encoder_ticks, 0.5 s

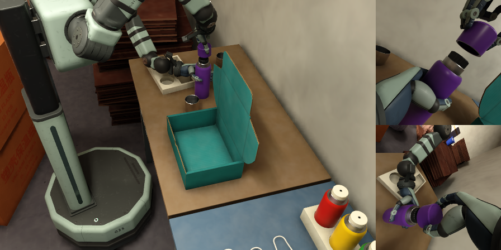R joints 148 14 -4 116 -28 -13 -82, 484 -161 977, 24 -6 -97, 25 97 0, 47, tips 12 9 105, 20 68 105, 6 68 105, -8 35 49. L joints 63 3 49 73 -52 23 -18, 486 -180 846, 5 -100 -4, -100 -5 -2, 38, tips 13 -14 103, 17 -66 104, 4 -63 104, -10 -66 101. Torso joints 715. Base. Camera -126 -1094 1673, 36 61 -71, 87 -50 1
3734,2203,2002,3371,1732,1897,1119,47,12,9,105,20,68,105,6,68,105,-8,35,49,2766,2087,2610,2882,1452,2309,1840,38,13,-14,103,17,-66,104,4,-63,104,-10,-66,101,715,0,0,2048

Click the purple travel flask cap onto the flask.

3710,2211,2006,3346,1728,1870,1134,29,16,50,92,18,47,100,4,49,99,-8,36,48,2765,2086,2610,2878,1451,2308,1839,22,14,-49,93,17,-45,101,4,-55,101,-10,-58,99,715,0,0,2048
